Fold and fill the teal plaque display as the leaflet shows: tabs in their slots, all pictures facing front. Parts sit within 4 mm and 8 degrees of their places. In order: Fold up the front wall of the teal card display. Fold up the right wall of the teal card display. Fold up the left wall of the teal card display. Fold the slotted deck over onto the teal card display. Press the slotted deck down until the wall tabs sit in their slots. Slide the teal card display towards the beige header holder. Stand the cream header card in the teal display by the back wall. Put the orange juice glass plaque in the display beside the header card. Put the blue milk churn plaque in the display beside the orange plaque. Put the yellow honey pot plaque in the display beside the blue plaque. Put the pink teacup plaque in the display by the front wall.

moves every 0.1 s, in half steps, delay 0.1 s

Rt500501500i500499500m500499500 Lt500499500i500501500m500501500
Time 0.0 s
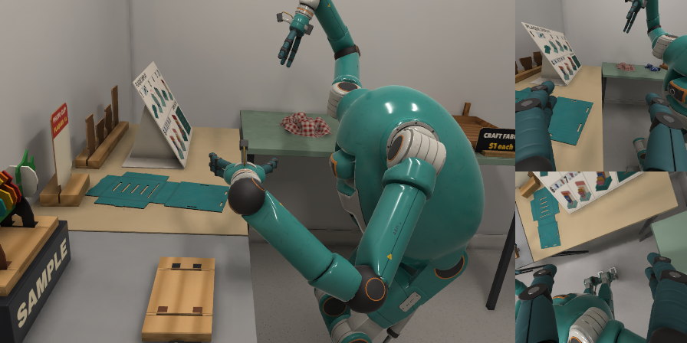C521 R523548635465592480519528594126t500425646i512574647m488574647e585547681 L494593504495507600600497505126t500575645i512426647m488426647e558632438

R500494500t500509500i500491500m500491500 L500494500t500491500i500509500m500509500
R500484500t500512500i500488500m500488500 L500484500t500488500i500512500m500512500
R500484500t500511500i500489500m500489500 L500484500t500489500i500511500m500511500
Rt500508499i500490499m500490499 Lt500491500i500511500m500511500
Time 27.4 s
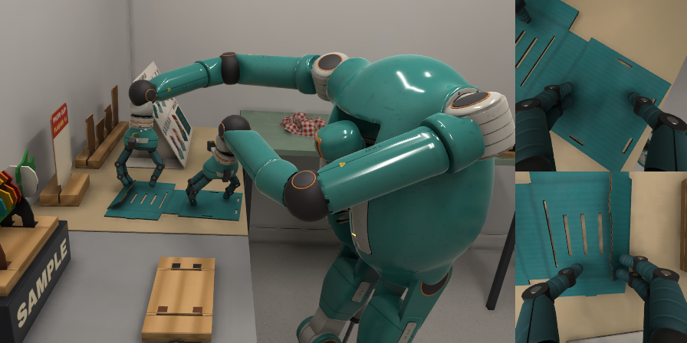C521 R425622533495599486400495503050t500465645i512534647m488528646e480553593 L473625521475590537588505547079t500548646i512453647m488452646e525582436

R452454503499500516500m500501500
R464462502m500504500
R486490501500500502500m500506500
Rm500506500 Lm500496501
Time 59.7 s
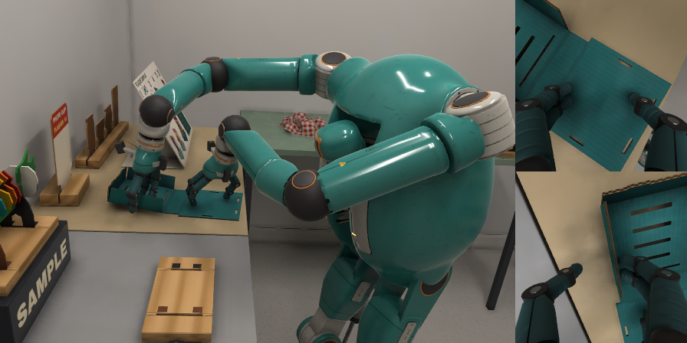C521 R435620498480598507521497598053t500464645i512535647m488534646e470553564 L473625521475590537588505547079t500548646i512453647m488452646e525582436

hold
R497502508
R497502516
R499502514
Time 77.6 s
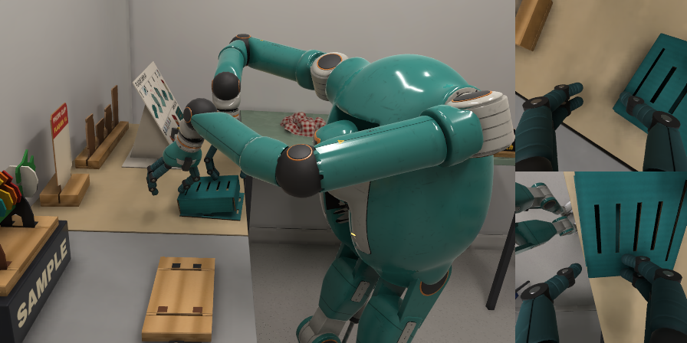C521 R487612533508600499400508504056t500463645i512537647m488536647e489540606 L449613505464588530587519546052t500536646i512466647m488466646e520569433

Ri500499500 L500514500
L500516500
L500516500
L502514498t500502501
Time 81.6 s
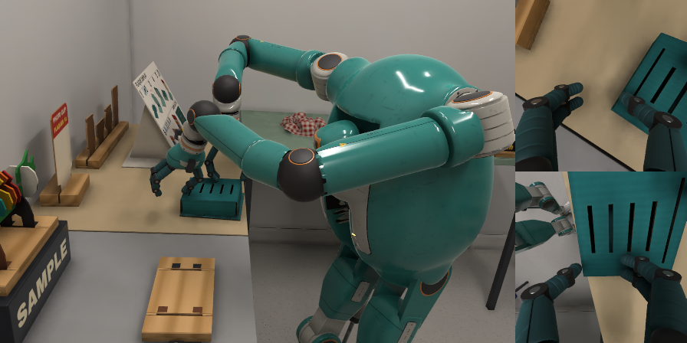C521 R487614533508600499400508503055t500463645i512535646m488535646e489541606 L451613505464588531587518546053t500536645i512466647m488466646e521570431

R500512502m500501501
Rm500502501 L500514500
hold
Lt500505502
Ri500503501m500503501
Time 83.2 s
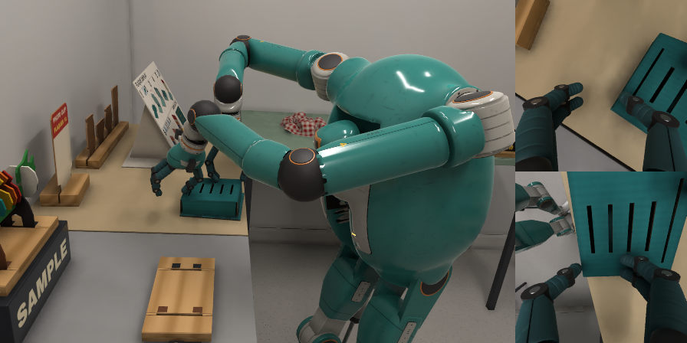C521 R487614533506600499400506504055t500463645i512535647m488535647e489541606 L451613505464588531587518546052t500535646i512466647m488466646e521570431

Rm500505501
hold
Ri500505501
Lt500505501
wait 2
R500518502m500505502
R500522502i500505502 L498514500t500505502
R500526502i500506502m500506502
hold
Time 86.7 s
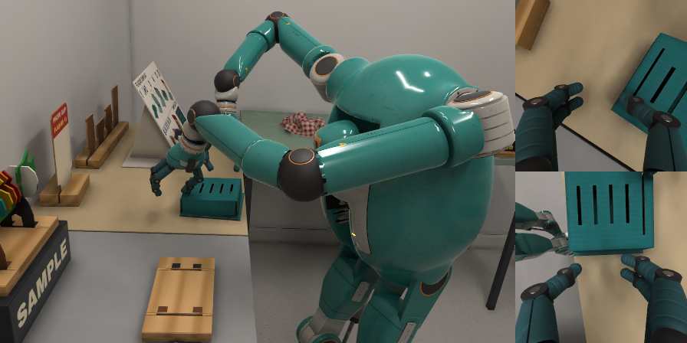C521 R482613546502593463400503503056t500463645i512536646m488536646e515523622 L451613505464588531587519546052t500535645i512466647m488466646e521570431

R488534503486500501500 Lt500506501
R490532499488500501500
R494520500492500501500
R498508500
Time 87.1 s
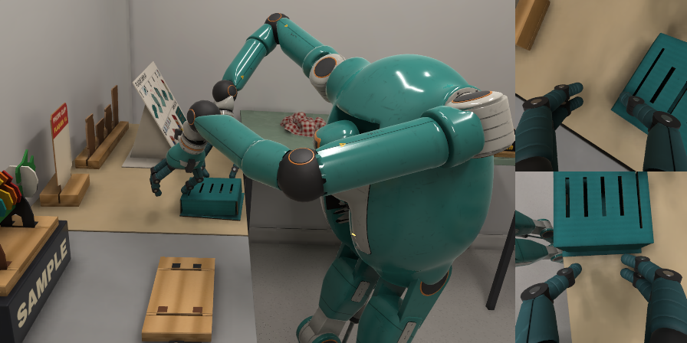C521 R479619546501589454400503504056t500463645i512536646m488536646e515524623 L451613505464588532587518546052t500535645i512466647m488466646e521570431

Lt500506501
hold
R500502500
hold
Lt500505501
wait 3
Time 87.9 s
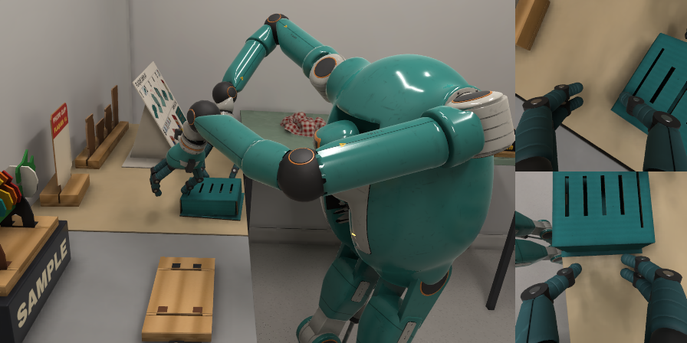C521 R479620546501588453400503504056t500463645i512536646m488536646e515524623 L451613505464588532587518546052t500535645i512466647m488466646e521570431

R500502500
hold
hold
R500500500 Lt500506502
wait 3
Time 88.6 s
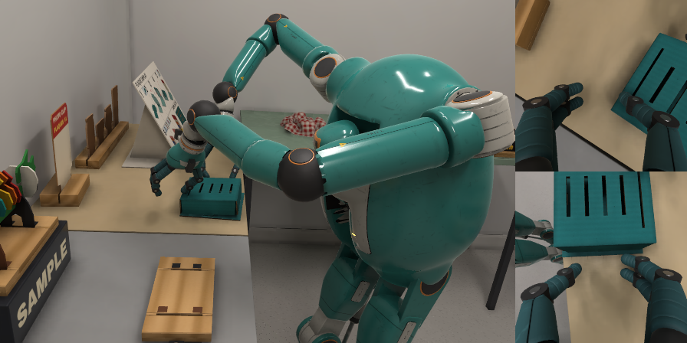C521 R480620546501588453400503504056t500463645i512536646m488536646e515524623 L451613505464588532587518546051t500534646i512466647m488466646e521570431

R500510494500500498500
R499518488 Lt500507501
R499518488 L500514500
R499512492
R500506494
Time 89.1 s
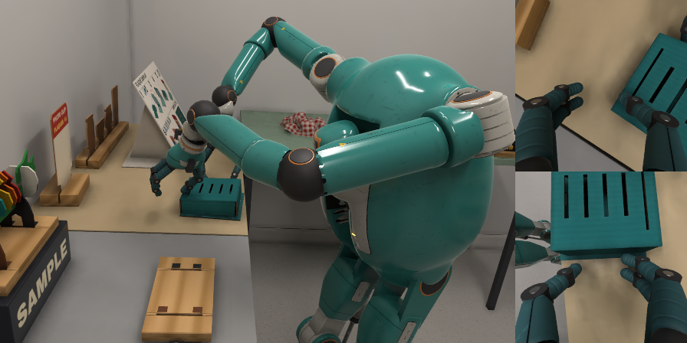C521 R480622544502588453400504503056t500463645i512536646m488536646e513527622 L451613505465588532587518546051t500534646i512466647m488466646e521570431

R500502494
hold
hold
Lt500507500
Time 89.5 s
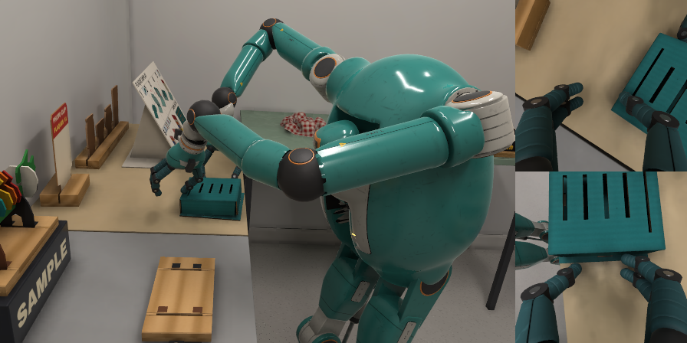C521 R480623543502588453400504504056t500463645i512536646m488536646e512528622 L451613505464588532587518546051t500534646i512466647m488466646e521570431

hold
Ri500499500
Lt500507501
hold
L502514500
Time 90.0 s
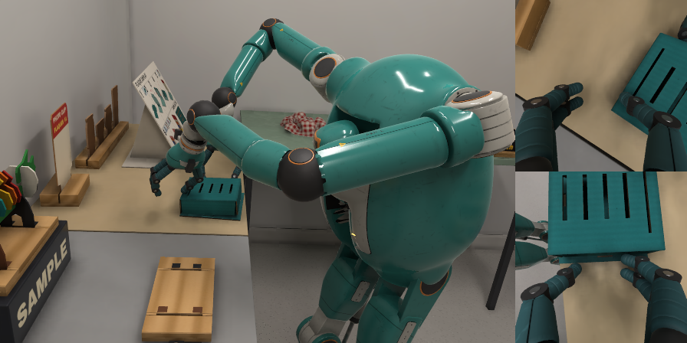C521 R480623543501588453400504504056t500463645i512536646m488536646e512528622 L451613505464588531587519546052t500535645i512466647m488466646e521570431

R498500500
R498498506
R497496510 Lt500508502
hold
R498500504
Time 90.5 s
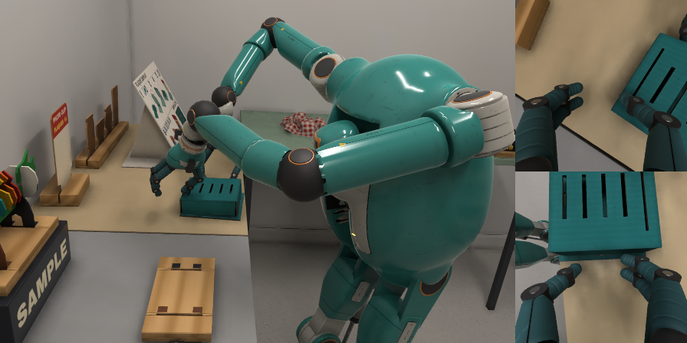C521 R479622544501588453400504504056t500463645i512536646m488536646e512527622 L451613505464588532587519546052t500535645i512466647m488466646e521570431

hold
hold
Lt500507501
hold
L500514500
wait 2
R502502496
R501506492
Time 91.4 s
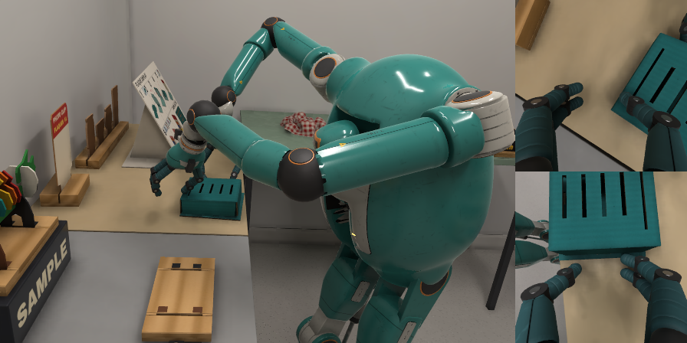C521 R479622545502588453400504504056t500463645i512536646m488536646e513527622 L451613505465588532587518546052t500535645i512466647m488466646e521570431

R501506492
R500502494
Lt500506501
hold
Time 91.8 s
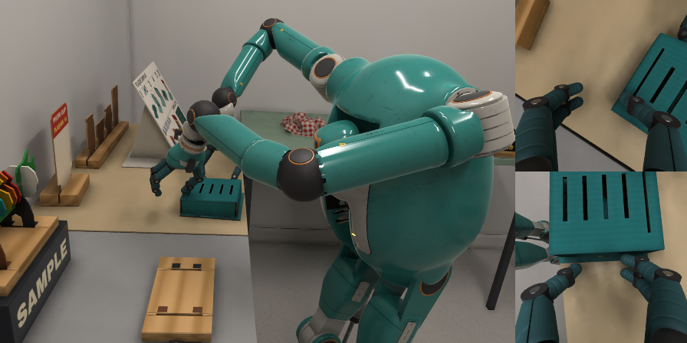C521 R480623543502588453400504504056t500463645i512536646m488536646e512528622 L451613505465588532587518546052t500535645i512466647m488466646e521570431

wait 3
L500516500
Ri500501500 L500522500
L502524500
Ri500500501 Lt500506502
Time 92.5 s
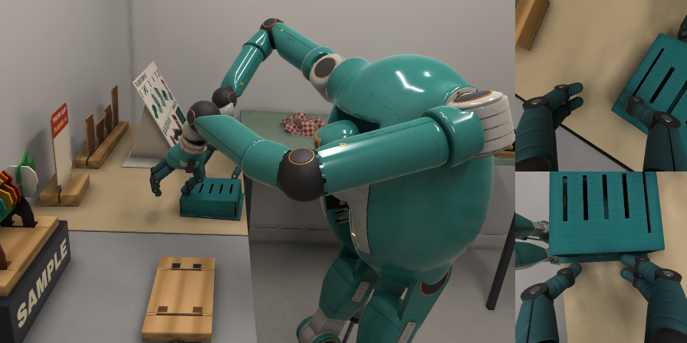C521 R480623543501588453400504504056t500463645i512536646m488536646e512528622 L451614505464588532587518546051t500534645i512466647m488466646e521570431

L500524498
L498524498t500508502
Ri500499500 Lt500509502
L498524496t500511502
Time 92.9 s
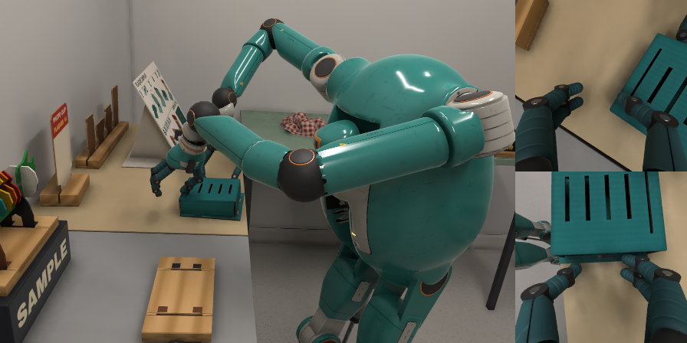C521 R480623543501588453400504504057t500463645i512537647m488536646e512528622 L451614505465588532587518546049t500532645i512466647m488466646e521571431

hold
Lt500512502
Ri500499499
Lt500513502
hold
Lt500514502
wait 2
R496498506 Lt500514503
R497494512 Lt500515503
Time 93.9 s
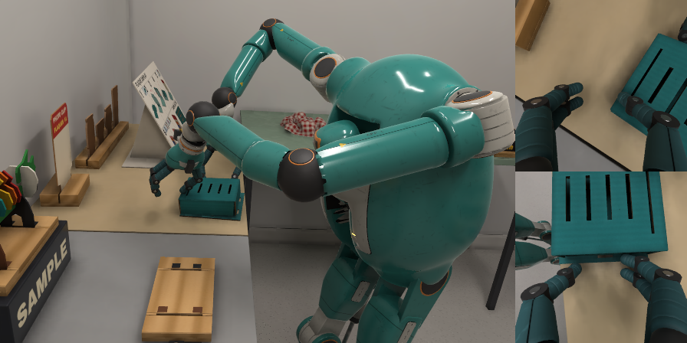C521 R480623543502588453400504504056t500463645i512535646m488536646e512528622 L450614505465588532587518547050t500533645i512466647m488466646e521570431

hold
R498500504
hold
Lt500515501
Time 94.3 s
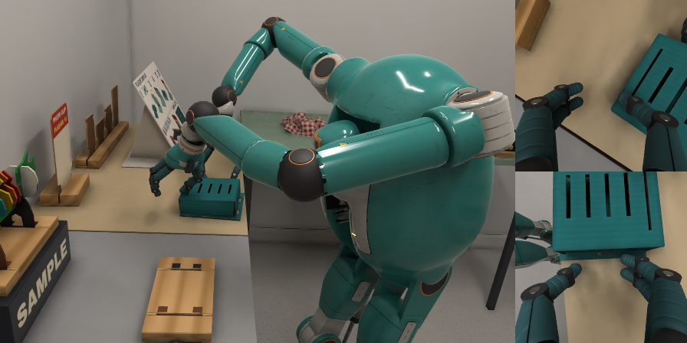C521 R480622545502588453400504504056t500463645i512535646m488536646e513527622 L450614505464588533587518547050t500533646i512466647m488466646e521570431

R498500500
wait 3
L502522500
L502520500
L504518500
L504516500
